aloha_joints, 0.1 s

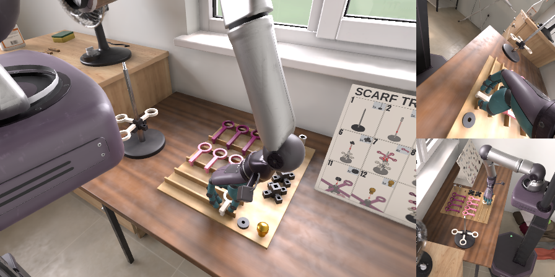R joints 2 88 -27 93 -101 -62 -6, 353 -61 43, -4 -1 -100, -21 98 -1, 22, tips 15 28 125, 24 65 126, 6 66 125, -10 40 66, -22 40 59. Torso joints 892. Base. Camera 51 -325 563, 55 57 -61, 70 -71 -3
[0.027, 1.528, -0.467, 1.631, -1.771, -1.090, -0.106, 0.23, 0.015, 0.028, 0.125, 0.024, 0.065, 0.126, 0.006, 0.066, 0.125, -0.010, 0.040, 0.066, -0.022, 0.040, 0.059, 0.892, 0.000, 0.000, 0.000]

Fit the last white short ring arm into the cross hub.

[0.027, 1.531, -0.466, 1.628, -1.771, -1.089, -0.106, 0.17, 0.015, 0.034, 0.125, 0.023, 0.059, 0.126, 0.006, 0.061, 0.125, -0.010, 0.040, 0.066, -0.022, 0.040, 0.059, 0.892, 0.000, 0.000, 0.000]
